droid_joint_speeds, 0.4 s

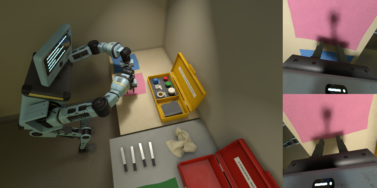R joints 131 10 -92 64 96 -92 -30, 621 -47 844, -1 1 -100, 99 -11 -1, 40. L joints 129 25 -86 68 91 -96 -51, 642 178 849, -1 0 -100, -100 7 1, 40. Torso joints 272. Base. Camera 559 -802 1793, 12 59 -80, 97 -23 -3

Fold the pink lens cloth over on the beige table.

[-0.02, -0.03, 0.00, -0.05, -0.01, 0.02, -0.03, 0.64, -0.02, 0.01, 0.00, 0.01, -0.01, 0.01, 0.00, 0.63, 0.000, 0.000, 0.000, 0.000]
